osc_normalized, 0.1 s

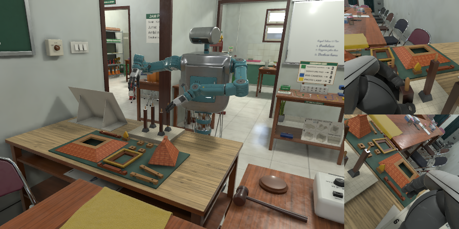R 325 -460 276, 0 0 -100, 100 0 0, 96, tips 15 -12 123, 21 106 124, 4 106 125. L 440 -165 173, -11 -69 -72, -99 16 0, 15, tips 16 -31 124, 22 -61 125, 4 -62 125. Base. Camera 1822 288 592, -91 -28 -30, -30 95 2

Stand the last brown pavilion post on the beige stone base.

[0.000, 0.000, 0.000, 0.000, 0.000, 0.000, -1.00, 0.000, 0.000, 0.000, 0.000, 0.000, 0.000, 0.000, 0.000, 0.000, 0.000, 0.002, -0.001, 0.000, 0.000, 0.000, 0.99, 0.000, 0.000, 0.000, 0.000, 0.000, 0.000, 0.000, 0.000, 0.000, 0.000, 0.000, 0.000]
